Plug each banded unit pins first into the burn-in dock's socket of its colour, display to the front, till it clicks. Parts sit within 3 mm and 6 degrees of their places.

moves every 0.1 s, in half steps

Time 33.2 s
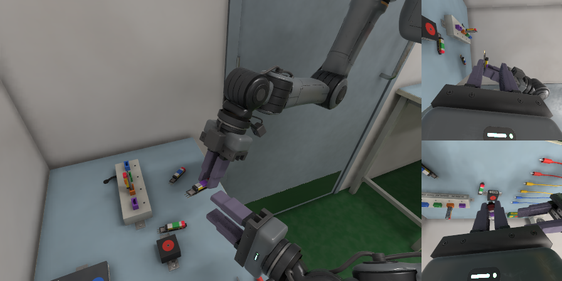C538 R498597341467588467570500428016e582575415 L501592324429500570515402515036e620550279

R501480479496494505500
R501492490
hold
hold
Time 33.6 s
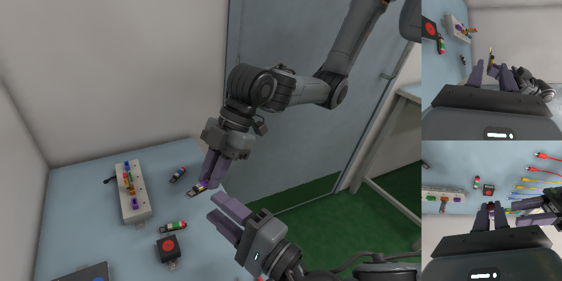C538 R498594338466587465572500430016e582574414 L501592324429500570515402515036e620550279

hold
hold
L490500511
L477502524
L464500538500498500500
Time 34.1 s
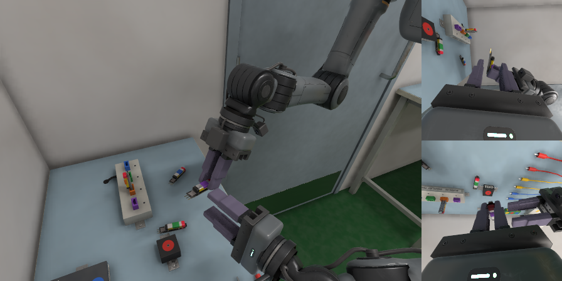C538 R498594338466587465572500430016e582574414 L499592326429500570515402515036e618550281

L457500544
L462500538
L474502525
R500500500 L487502513
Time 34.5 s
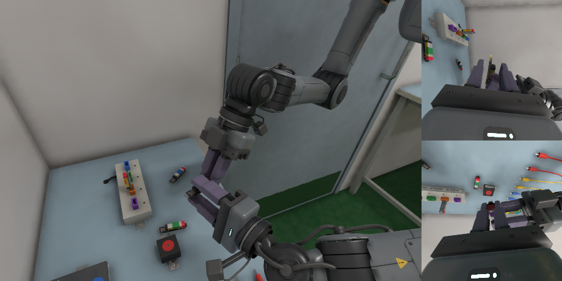C538 R498594338466587465572500430016e582574414 L491592334428500570515402515036e611551289

hold
hold
L501498498500500500474
hold
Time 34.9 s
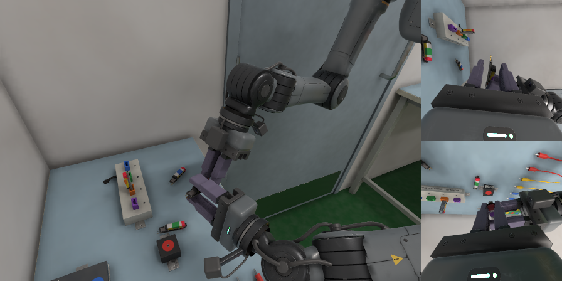C538 R498594338466587465572500430016e582574414 L490592334428500570515402515036e610551290

hold
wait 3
R500500500500500500512
L500500500500500500495
hold
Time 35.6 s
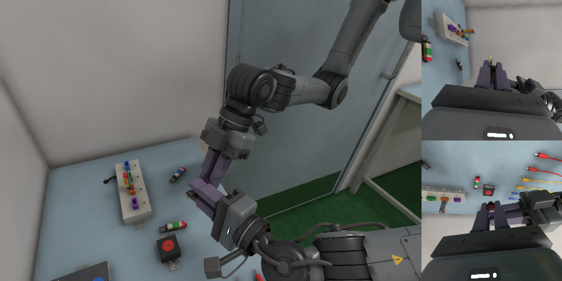C538 R498594338466587465572500430016e582574414 L490592334428500570515402515014e610551290

hold
hold
hold
R500498500 L500500500503500497500
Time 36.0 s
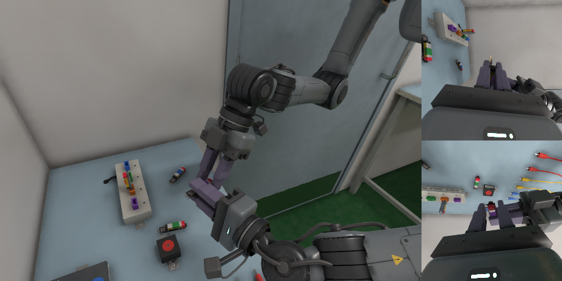C538 R498594338466587465572500430028e582574414 L490592334428500570515402515014e610551290

R500492500 L498500499519500481500
R500484500 L500500500538500464500
R497480497 L500500500553500451500
R494478494 L500502500563500439500
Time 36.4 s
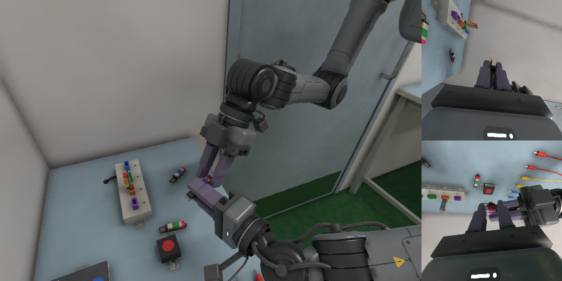C538 R498591338466587465572500430028e581574413 L490592334428500570490401489014e611552291

R491478489 L500500500567500434500
R487482487 L500500500567502434500
R484490484 L500500500566502436500
R484494484 L500500500566500436500
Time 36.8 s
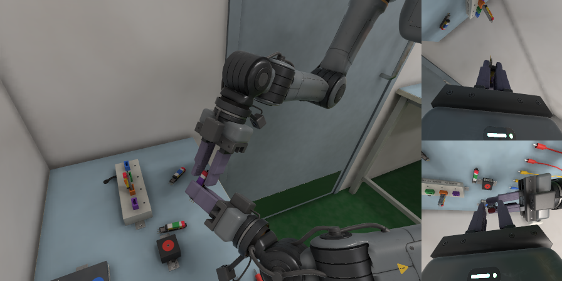C538 R495588335466587465572500430028e577572410 L490592334428500570447435446014e610554294

R486492485 L500500500566500436500
R487490487 L499500502566500436500
R487492489 L500500500558500444500
R491496490 L500500500545502456500
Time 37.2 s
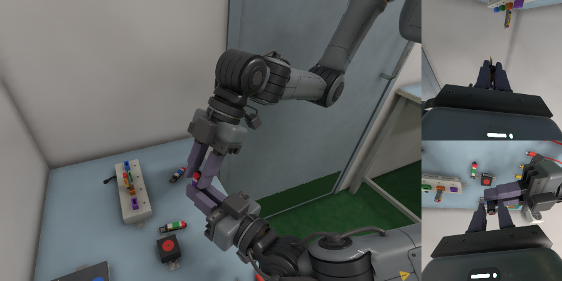C538 R492586332466587465572500430028e574569408 L490592334428500569431496428014e609555297

R496498494 L500500500525502477500
L499498502509500493500
R500500500
R500500500500500500472
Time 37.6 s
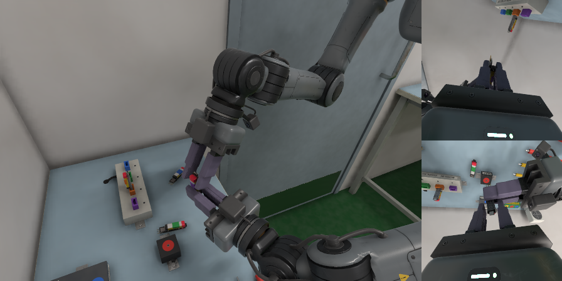C538 R491586331466587465572500430028e574569407 L490592335428500570431513429014e608554298

R500500500
hold
hold
hold
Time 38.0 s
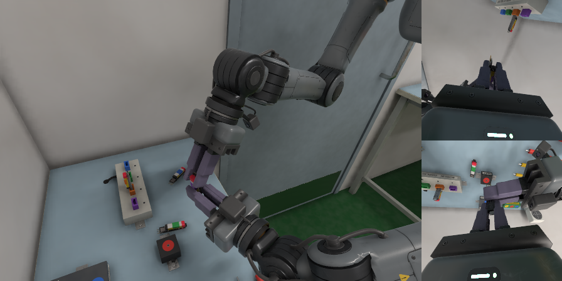C538 R491586331466587465572500430016e574569407 L490592334428500570431512429014e608554298

hold
L500500500500500500522
hold
hold
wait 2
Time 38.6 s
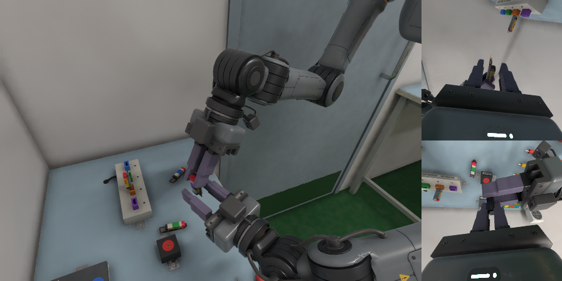C538 R491586331466587465572500430016e574569407 L490592334428500570431512429036e608554298

hold
R497500501 L501500498
R485500514 L510500489
R467504527500502500500 L522500478
R443516535497510501500 L537500466
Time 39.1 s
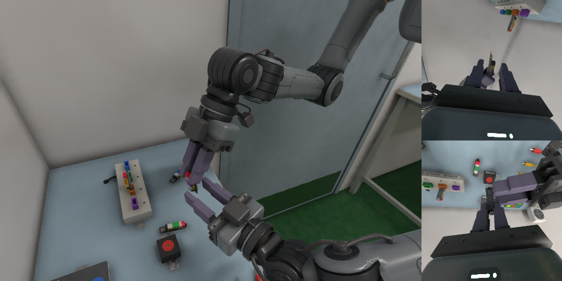C538 R488586334466587465571500430016e573568407 L493592332428500570431512429036e611556296

R422528541496520505500 L544500458
R412536541495528509500 L538500462
R406540539495530509500 L526500475
R404542539495532509500 L513500487
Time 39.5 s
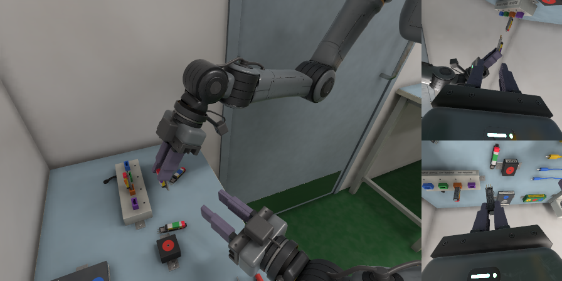C538 R470594343456584469557500418016e567566410 L501592325428500570431512429036e620559290

R405542535495532509500
R419542521495524507500
R435542509498514506500
R460540499499508504500
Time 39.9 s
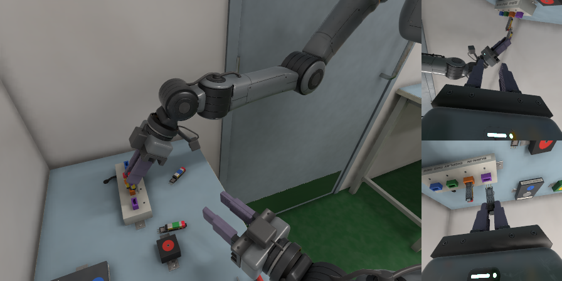C538 R452603348447581476542500409016e558560409 L501592324428500570431512429036e620559290

R482536496
R495522496
hold
hold
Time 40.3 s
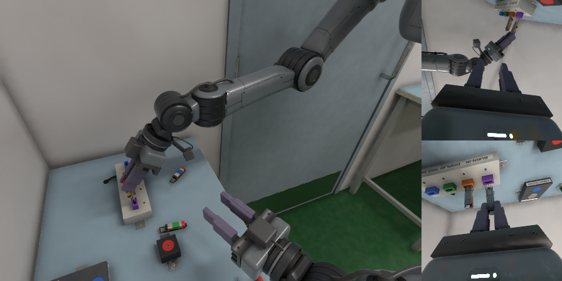C538 R449608347446581476540500409016e556557407 L501592324428500570431512429036e620559290

hold
hold
R500504500
R500508500
R500510500
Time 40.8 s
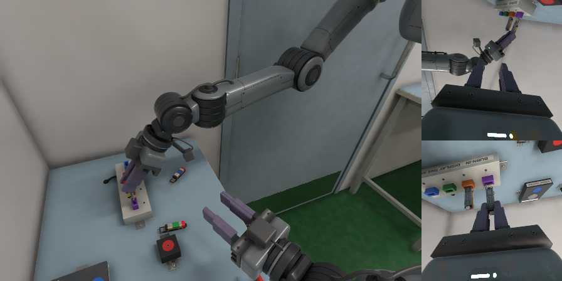C538 R449609347446581476541500409016e556557407 L501592324428500570431512429036e620559290

R500510500
R502510501
R502508501
R502510501
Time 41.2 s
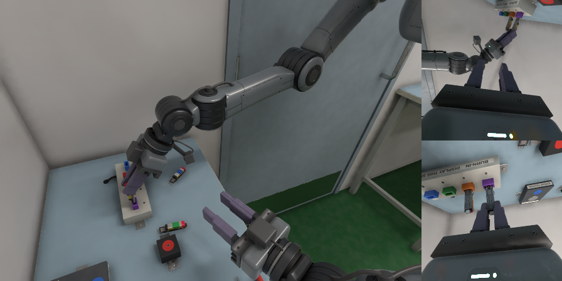C538 R449611347446581476541500409016e556557407 L501592324428500570431512429036e620559290

R500512500
R500512500501500498500
R500510500
R502510501
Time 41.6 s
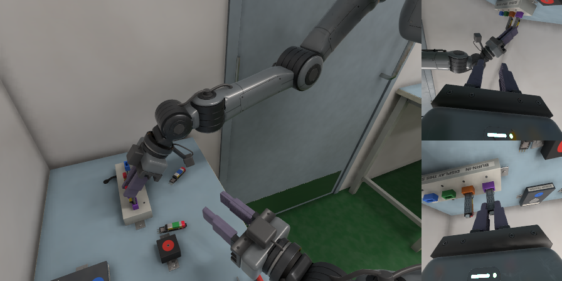C538 R449614347446581476541500409016e555557407 L501592324428500570431512429036e620559290

R502512501
R504516501
R505520504
R505526504
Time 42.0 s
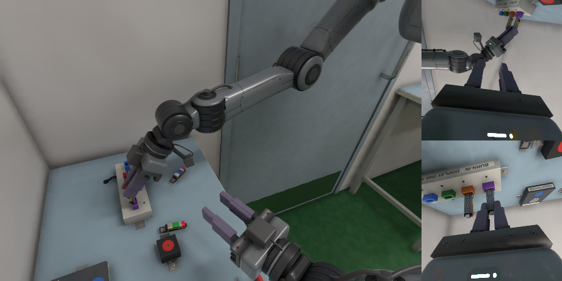C538 R449614347446581476541500409016e556557407 L501592324428500570431512429036e620559290

R507530505
R507534505
R509540505
R511544506
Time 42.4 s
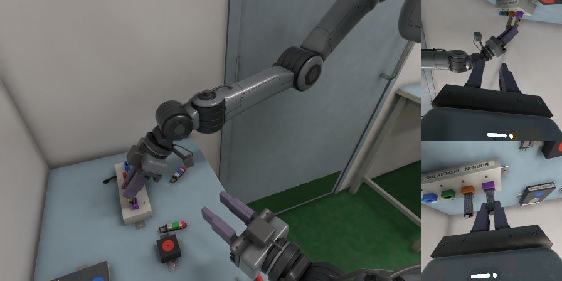C538 R449614347445580476541500409016e556557407 L500592324428500570431512429036e620559290

R504502499501500498500
L504502499
R503500499
hold
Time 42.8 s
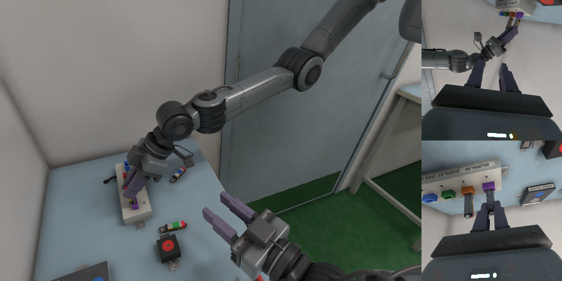C538 R449614347445580476541500409016e556557407 L501592324428500570431512429036e620559290

hold
hold
R500498500
R500496500
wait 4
R500494500
R500492500
R500490500
hold
hold
R500500500500500500500
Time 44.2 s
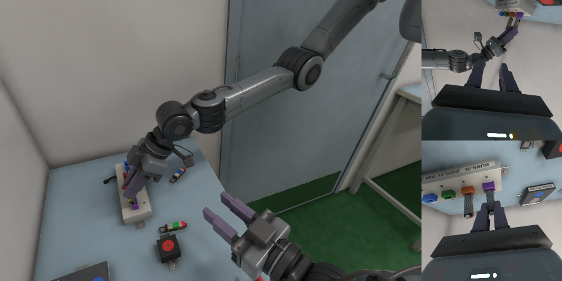C538 R449614347446580476541500409016e555557407 L501592324428500570431512429036e620559290

hold
hold
hold
R498500499501500498514
hold
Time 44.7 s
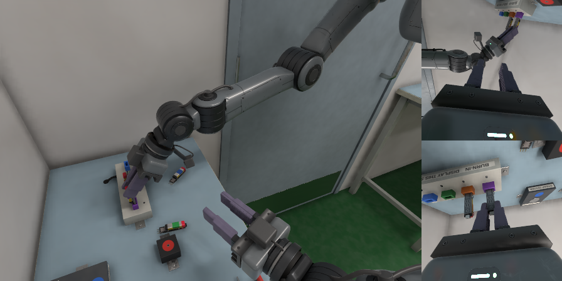C538 R449614347445580476541500409016e556557407 L501592324428500570431512429036e620559290

hold
hold
hold
hold
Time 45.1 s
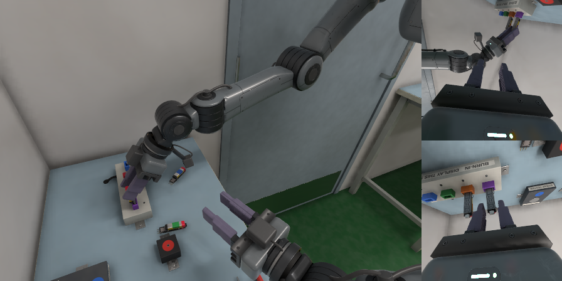C538 R449614347446580476541500409030e555556407 L501592324428500570431512429036e620559290

R506498502 L500500500496500505500
R516484508501500498500 L500500500481500519500
R533474514501500496500 L500500500462500536500
R559476512503502492500 L502500501446500551500
